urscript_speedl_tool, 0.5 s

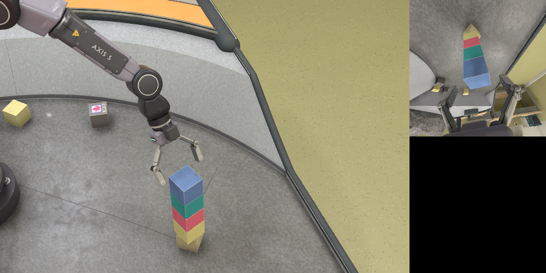R -60 851 685, 32 87 -37, 76 -1 65, 82. Camera 1113, -1 74 67, 100 1 0

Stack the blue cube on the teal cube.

speedl(in_tool([0.056, -0.060, -0.155, 0.00, 0.00, 0.00]), a=5)
rq_move(28)
